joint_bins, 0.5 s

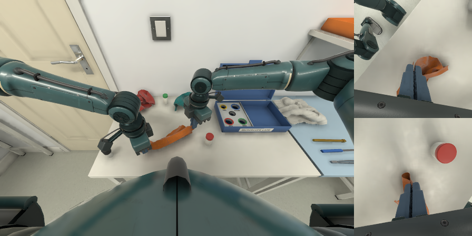R joints 96 27 -105 102 93 -76 -45, 430 -72 86, -1 2 -100, -87 -50 0, 2. L joints 107 37 -117 131 89 -68 30, 317 121 85, 0 -1 -100, 87 49 0, 2. Torso joints 342. Base. Head 0 48. Camera 108 0 489, 67 0 -74, 0 -100 0

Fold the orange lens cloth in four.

153 136 141 148 154 111 172 0 153 149 149 126 167 103 63 0 128 128 128 128 128 128
